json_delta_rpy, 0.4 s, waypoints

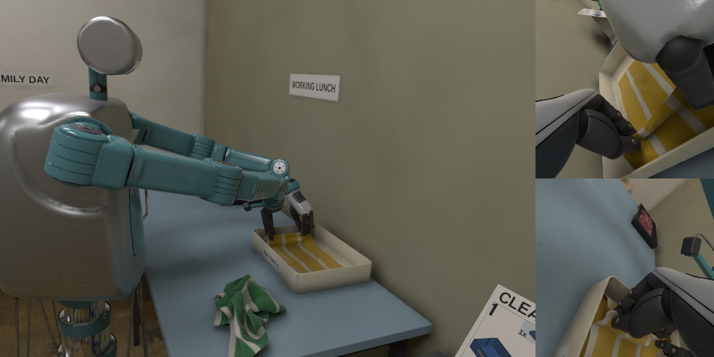R 526 189 52, 18 -1 -98, 6 100 0, 0, tips 15 36 124, 21 49 125, 5 50 126. L 648 210 53, 25 10 -96, -39 92 0, 0, tips 18 -34 125, 22 -48 125, 7 -47 125. Base. Camera 215 -1025 551, 23 94 -24, 97 -22 5

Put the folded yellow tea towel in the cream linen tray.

{"right": {"position": {"x": -1.5, "y": 6.7, "z": -2.1}, "rotation": {"roll": 0.0, "pitch": -1.6, "yaw": -1.3}, "thumb": {"thumb_x": 3.6, "thumb_y": 27.4, "thumb_z": -11.3}, "index": {"index_x": -2.0, "index_y": -18.7, "index_z": -9.2}, "middle": {"middle_x": -0.1, "middle_y": -9.8, "middle_z": -5.3}}, "left": {"position": {"x": -0.2, "y": 6.0, "z": -2.3}, "rotation": {"roll": 0.0, "pitch": -0.3, "yaw": 1.2}, "thumb": {"thumb_x": 0.8, "thumb_y": -30.3, "thumb_z": -12.4}, "index": {"index_x": -2.4, "index_y": 16.6, "index_z": -8.0}, "middle": {"middle_x": -1.5, "middle_y": 7.5, "middle_z": -4.4}}, "base": {"forward": -0.2, "left": 0.2, "turn_left": 0.0}}
